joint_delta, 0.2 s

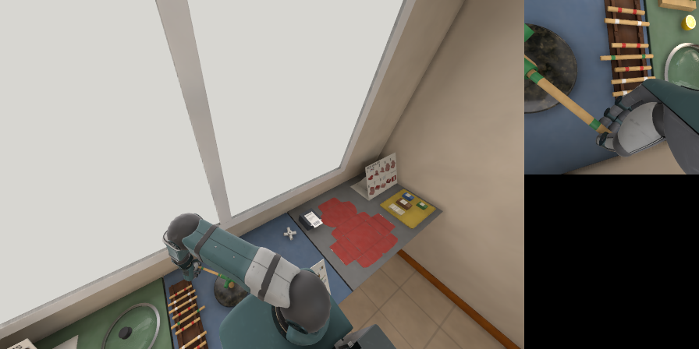R joints -35 78 81 17 -98, 492 260 168, 45 -41 -79, -52 60 -61, 7, tips 15 35 124, 24 58 125, 7 57 125. Torso joints 967. Base. Camera 14 133 1166, 65 -35 -67, -48 -88 0

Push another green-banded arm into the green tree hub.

R496498506498489493t501509497i499495498m500495498 B500500500
